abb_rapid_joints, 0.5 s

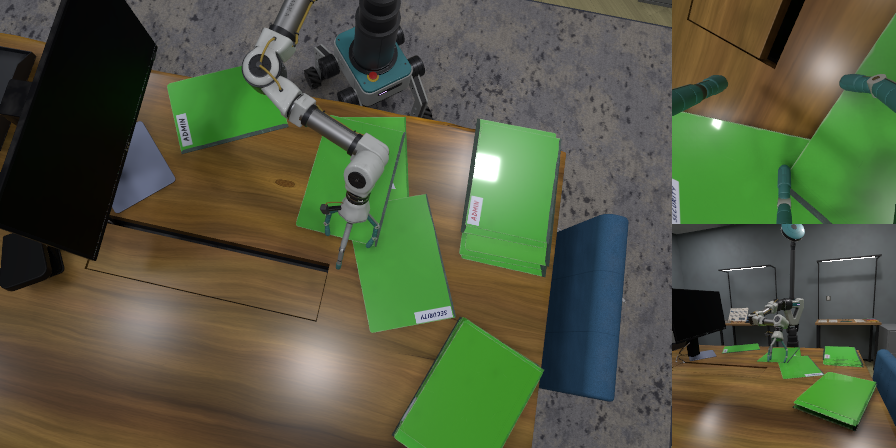R joints 67 58 -67 90 47 -79 -102, 718 -521 35, 34 -33 -88, -61 63 -47, 125, tips 0 -69 199, 60 33 199, -60 35 199. Torso joints 258. Base. Camera 953 -684 1418, -22 12 -97, 47 89 1
MoveAbsJ [67.2,58.3,-66.8,89.8,47.1,-79.4,-102.5], vmax, fine, tool0;
g_MoveTo 125.0;
Set_thumb [0.0,-68.9,199.3];
Set_index [59.8,33.4,199.2];
Set_middle [-59.7,35.0,199.3];
Set_torso [258.0];
Set_base [0.0,0.0,0.0];

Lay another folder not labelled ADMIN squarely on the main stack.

MoveAbsJ [64.2,63.3,-68.4,107.4,45.8,-85.2,-90.5], vmax, fine, tool0;
g_MoveTo 126.2;
Set_thumb [0.0,-69.1,199.3];
Set_index [60.8,36.4,200.2];
Set_middle [-60.4,35.3,199.1];
Set_base [-0.2,-0.2,0.0];
